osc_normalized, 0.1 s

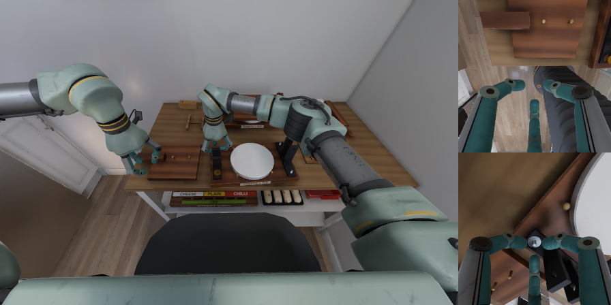R 542 50 53, -1 1 -100, -96 -27 1, 28, tips 0 -22 132, 19 11 132, -19 11 132. L 385 259 165, 0 0 -100, 49 -87 0, 36, tips 0 26 146, 23 -13 146, -22 -13 147. Base. Camera 104 1 552, 64 -1 -77, -1 -100 0

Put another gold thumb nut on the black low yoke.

[-0.001, 0.001, 0.174, 0.000, 0.000, 0.000, 0.60, 0.000, 0.000, 0.000, 0.000, 0.000, 0.000, 0.000, 0.000, 0.000, 0.000, 0.000, 0.000, 0.000, 0.000, 0.000, 0.49, 0.000, 0.000, 0.000, 0.000, 0.000, 0.000, 0.000, 0.000, 0.000, 0.000, 0.000, 0.000]
